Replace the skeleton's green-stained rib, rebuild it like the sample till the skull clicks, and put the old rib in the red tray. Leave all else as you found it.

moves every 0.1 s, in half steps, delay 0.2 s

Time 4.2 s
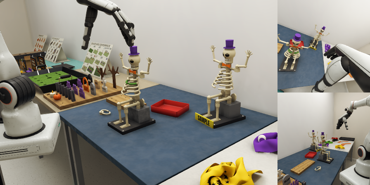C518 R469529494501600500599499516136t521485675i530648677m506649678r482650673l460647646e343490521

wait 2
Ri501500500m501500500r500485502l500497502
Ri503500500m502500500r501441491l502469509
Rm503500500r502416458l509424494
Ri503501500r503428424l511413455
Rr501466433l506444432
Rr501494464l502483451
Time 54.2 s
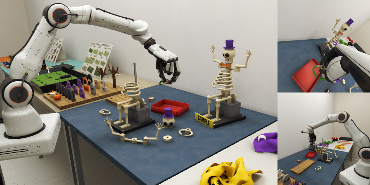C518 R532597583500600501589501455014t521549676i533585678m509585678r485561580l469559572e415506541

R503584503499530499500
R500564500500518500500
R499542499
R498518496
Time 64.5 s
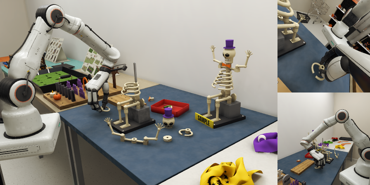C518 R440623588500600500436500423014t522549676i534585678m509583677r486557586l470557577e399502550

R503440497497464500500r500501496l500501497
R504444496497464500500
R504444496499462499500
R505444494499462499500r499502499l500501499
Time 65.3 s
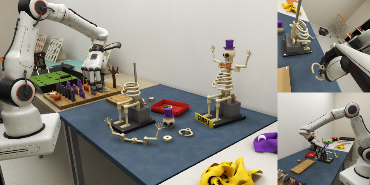C518 R442594587499600501487501401014t521549676i534585678m509583677r486560580l469559572e386493540

R510444493499464499500
R510444493499464499500
R511444491499462499500
R512446490499464499500
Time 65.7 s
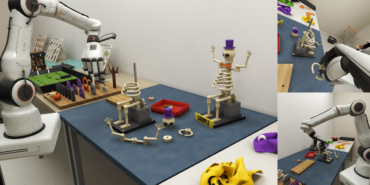C518 R444583586500600501512501401014t521549676i534585678m509583677r486561579l469559572e380490532

R512448490499466499500
R514448488500464500500
R515446487500464500500
R515446487499464499500
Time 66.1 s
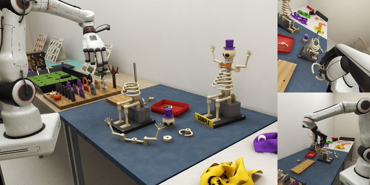C518 R447571584500600500540500408014t521549676i534585678m509583677r486561579l469559572e375487524

R517446488499464499500
R518448487500464500500
R519448485500464500500
R519450482501464499500
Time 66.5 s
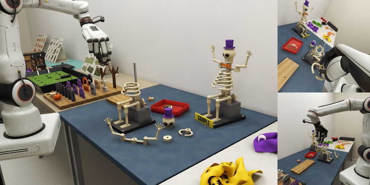C518 R450559581499600500564500423014t521549676i534585678m509583677r486561579l469559572e370486515

R521448484501464499500
R522450482501466499500
R523450481501464499500
R525452479501464499500
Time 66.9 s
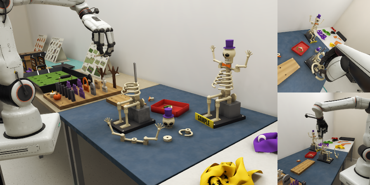C518 R455548578499600500583501445014t521549676i534585678m509583677r486561579l469559572e364486507

R526452481501464499500
R528456479500464497500
R530456476501464499500
R530458476501464499500
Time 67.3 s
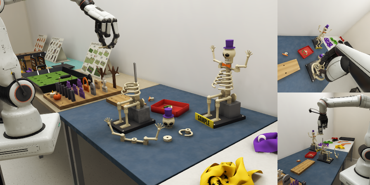C518 R461537573499600499596500474014t521549676i534585678m509583677r486561579l469559572e359487502

R533460476501466499500
R534464475501464499500
R539466470501464499500
R540472469503466500500
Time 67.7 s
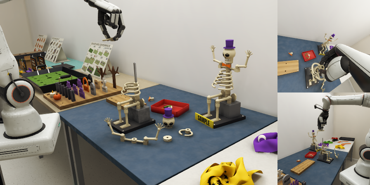C518 R468529569499600499600501498014t521549676i534585678m509583677r486561579l469559572e356487502

R543480469503464500500
R546490469501464499500
R544502467501464499500
R541516470503466500500
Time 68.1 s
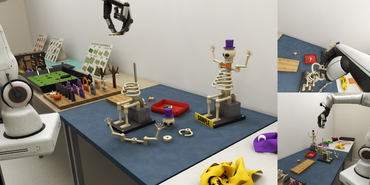C518 R477524563499600499596501527014t521549676i534585678m509583677r486561579l469559572e357487507

R539528473503466500500
R530540476501464499500
R522548482501464499500
R516552485500464500500
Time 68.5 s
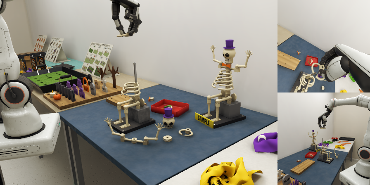C518 R486528557500600500585500552014t521549676i534585678m509583677r486561579l469559572e364486510

R514554488500464500500
R508554491501464501500
R504556493501470501500
R503558494500480500500
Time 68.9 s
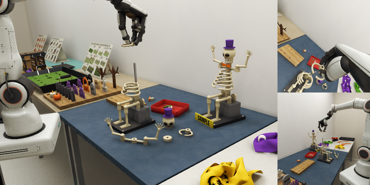C518 R490539554500600499567500574014t521549676i534585678m509583677r486561579l469559572e371486512

R500552497500490500500
R499536499
R499522499
R499506499501500499500t500513496m500495498
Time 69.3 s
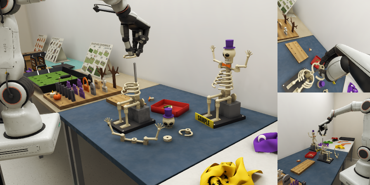C518 R491551553500600500557500582014t521549676i534585678m509583677r486561579l469559572e374486512

Rt500510498i498493498m500496499
hold
Rt500510497
hold
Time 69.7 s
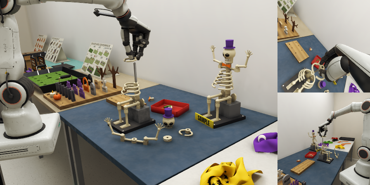C518 R491553553500600500556500583015t521548677i533585678m509583678r486561579l469559572e373486512

hold
R500502497500498500500
R501506499500494500500
R501508499
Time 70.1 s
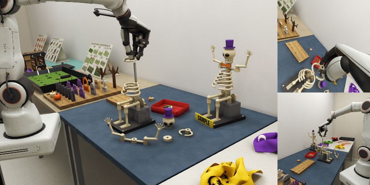C518 R491553553500600500556500583015t521548676i533585678m509583678r486561579l469559572e374486512

R500508497500498500500
R499510499t501511497
R499510499
R499508499
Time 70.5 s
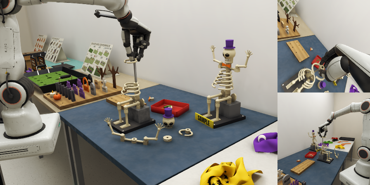C518 R491555553500600500554500584015t521548676i533585678m509583678r486561579l469559572e375486512

R499510499t501512497m500495498
R499508499
hold
hold
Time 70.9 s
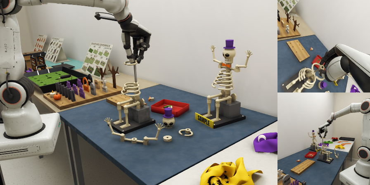C518 R491558553500600500554500584014t521548676i533585678m509583678r486561579l469559572e375486512

hold
R499520499
R499542499
R499556499t501513496i499492497
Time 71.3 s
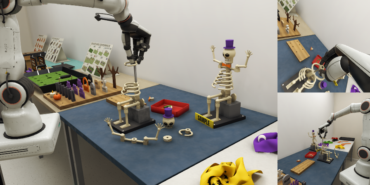C518 R491561553500600500554500584014t521548676i533585678m509583678r486561579l469559572e375486512

R497558497t501514496i498491497m500494497
R497560497t501515495m500493497
R497556497
R497544497
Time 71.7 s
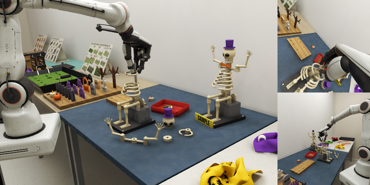C518 R491573553500600500554500584014t521548676i533585678m509583678r486561579l469559572e377487512

R496528499
R496514499
hold
hold
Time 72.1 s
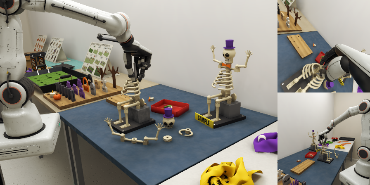C518 R491580553500600500554500584014t521548676i533585678m509583678r486561579l469559572e379487512

R499500499t501511497i499493498m500495498
R499498499t500504499i500498499m500498499
Rt500499500i500501500m500501500
Rt500499500m500501500
Rt500498500i499502500m500502500
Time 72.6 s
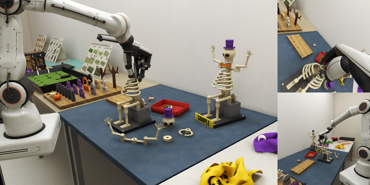C518 R491580553500600500554500584017t521547676i533586678m509584678r486561579l469559572e379487512

R500496500t500498500i500502500m500502500
R500478500t500494500i500506500m500507500r500499502l500499502
R499458499t501494500i500506500m500509500r500500505
R499440499t501496500i500504500m500506500r500499506l501497507
R500430497r500495507l501498504
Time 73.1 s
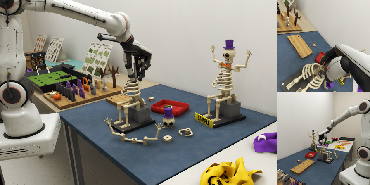C518 R491575554500600500554500584028t521542676i533592678m509591678r486561582l469559574e378487512

R499426499r500496506l501498507
R501428499r500498506l501499506
R512444490r500501505l501499506
R526462478r500500503l500500503
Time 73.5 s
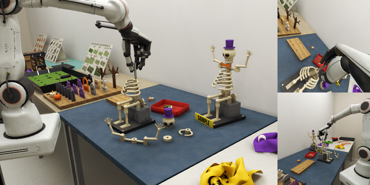C518 R491562553501600500554499584031t521540676i533593678m509593678r486557589l469556580e375486512

R548494463500502503500r500500502l500500501
R563522452500504503500
R573542445500504500500
R572550446501504499500
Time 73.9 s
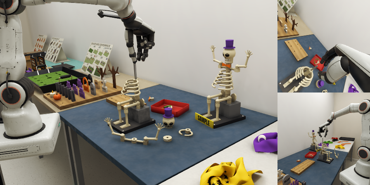C518 R499556548500600500555500584031t521540676i533593678m509593678r486557593l469555584e384488512

R567556448501506499500
R565562448499506499500
R563564449
R562566451500504497500
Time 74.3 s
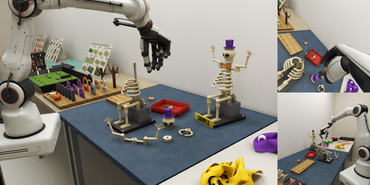C518 R515568536499600501558500582031t521540676i533593678m509593678r486557594l469555584e400492510

R559568454500506497500
R558570455500506497500
R556574457498506496500
R555578458
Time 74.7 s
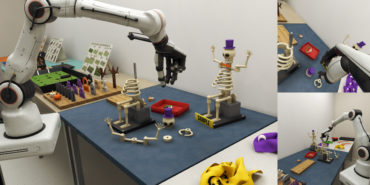C518 R529582525499600501560500580031t521540676i533593678m509593678r486557594l469555584e414500506

R548580463500504497500
R543582466500506497500
R532574475
R519560485
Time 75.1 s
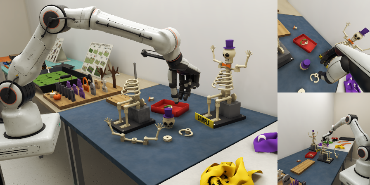C518 R541600517499600500563501578031t521540676i533593678m509593678r486557594l469555584e427510502

R508542494
R501526499
R497510500500502497500
hold
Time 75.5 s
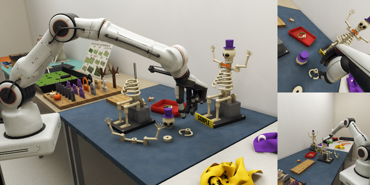C518 R545612513499600500564500577031t521540676i533593678m509593678r486557594l470555584e431514501

R500498500
hold
hold
R497498500
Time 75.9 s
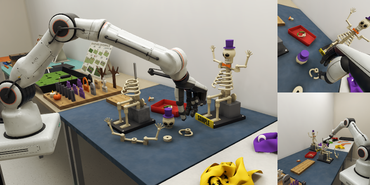C518 R545613513500600500565500576031t521540676i533593678m509593678r486557594l470555584e431514501

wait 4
R499498501
hold
hold
R497498500
hold
hold
R500514503
R503534506t500504499i500498499m500497499r500500499l501500499
R503548506t500501500i500498500m500498500r499500500l501500500
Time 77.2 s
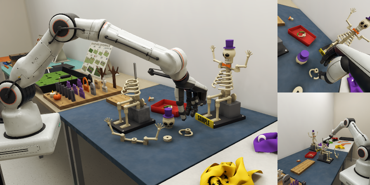C518 R545614514500600500565500576031t521540676i533593678m509593678r486557594l470555584e431514501

R502550504500502500500t500502500i500499500
R499550501t501507499i500497500m500497499r500501497l500501498
R497544500t500500501i500499500m500499500r500500501l500500501
R499534499t500502500i500499500m500498500r500500501l500500501
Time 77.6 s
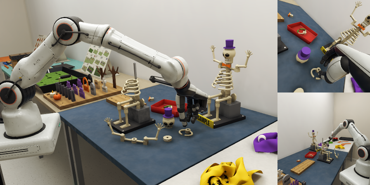C518 R546624515499600500565500576028t521542676i533591678m509591678r485557593l470555584e435518501

R499520499t500506498i500496499m500496499r500500498l500500498
R499508499t500499500i501500500m500501500r500500501l501500500
Rr500500501
Rt499494502m500503501
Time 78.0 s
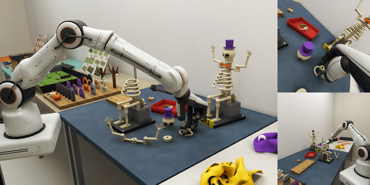C518 R546631515500600500565500576019t522548675i533588677m509587677r486557592l469556583e437520501

Ri500502501l500500501
Rt500500501i500500501m500498501
Rt500504500i500493500m500492500
Rt500505500i500495500m500494500
Rt500506500i500494500m500494500
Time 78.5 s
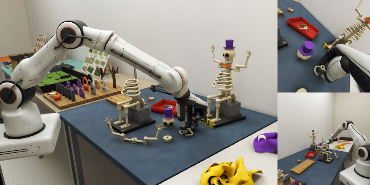C518 R546631515500600500565500576024t521544677i534589678m509589678r486557594l470556585e437520501

Rt499500500m500500499
Rt500506498i499497499m500496498r500500499l500500499
Rt501513496i498494498m499493497r500500496l501500496
R497502500t502519494i498492497m499491497
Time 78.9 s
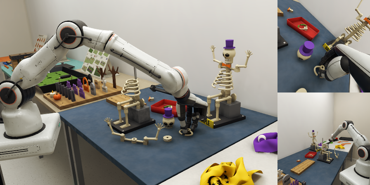C518 R546631515500600500565500576017t521546677i534584678m509585678r486557594l470556585e437520501

R497498500r500500496l501501496
R497480500i499491497m500492497r500500496l501501496
R497456500r500500496
R496424502t501517495r500501496l501501497
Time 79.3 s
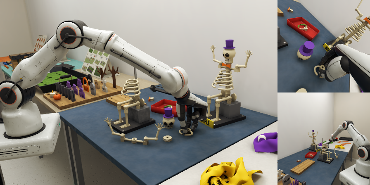C518 R546631515500600500565500576014t522548676i534584678m508584678r486557589l470556580e436520501

R492404506500504500500r500501496l500501497
R483398512500506500500
R475396518499506501500r500501496l500501497
R467398521499506501500
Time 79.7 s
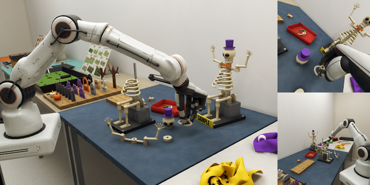C518 R544611516501600501567499574014t522548676i534583678m509584678r486558584l470558576e429511502

R463402525499506501500r499501497l500501497
R456406530500506503500
R450408533501508501500r499502498l500501499
R446412535500508500500
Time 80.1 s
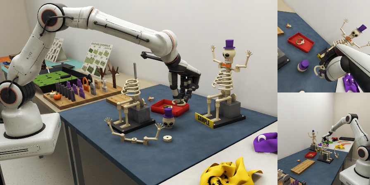C518 R536590522500600500571500571014t522548676i534584678m509584678r486558580l469559573e416501506

R445416539499506501500
R439418542500506503500
R435422543500506503500
R434428545500506503500
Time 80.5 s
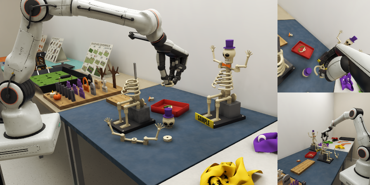C518 R526573529501600500574499567014t522548676i534583678m509584678r485560580l469560572e399492510

R431430548500506503500
R428436548499506501500
R425442551499506501500
R423452554501506501500
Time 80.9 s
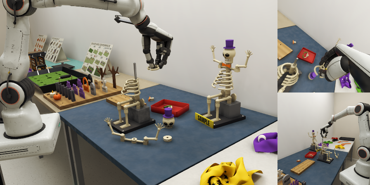C518 R509556540501600500578499562014t522548676i534583678m509584678r485560580l469560572e382487512

R425464551501506501500
R436490542
R454514529
R475526515500500503500
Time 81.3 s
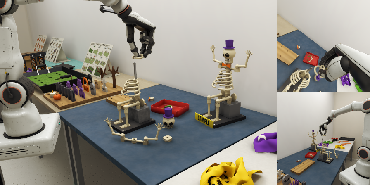C518 R495548551501600500581499559014t522548676i534583678m509584678r485560580l469560572e367486511

R493520505
R499512501
hold
R499498499501500501500
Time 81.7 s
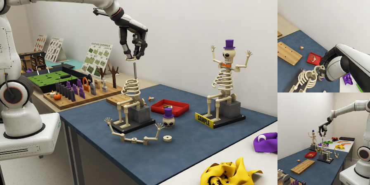C518 R490553554500600500581500559014t522548676i534583678m509584678r485560580l469560572e365486511

hold
hold
R499500499
R500502500501496499500
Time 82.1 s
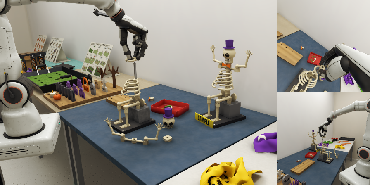C518 R490553554500600500581500559014t522548676i534583678m509584678r485560580l469560572e365486511

R501506499501492499500
R501510499500494497500
R499510499
R499508499
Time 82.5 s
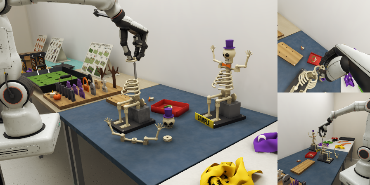C518 R491555554501600500579499562014t522548676i534583678m509584678r485560580l469560572e366486511

R499508499
R499510499
R499510499
hold
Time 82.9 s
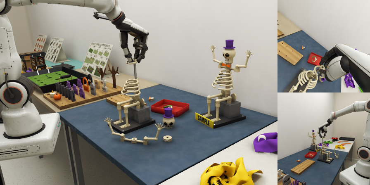C518 R491557554501600500579499562014t521548676i534583678m509584678r485560580l469560572e366486511

hold
hold
R499516499
R499534499
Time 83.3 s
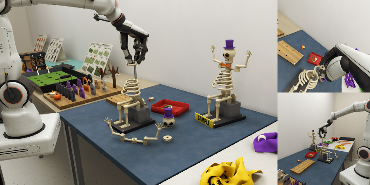C518 R491558554501600500579499562014t522548676i534583678m509584678r485560580l469560572e366486511

R499546499
R497550500
R497550500
R499546499
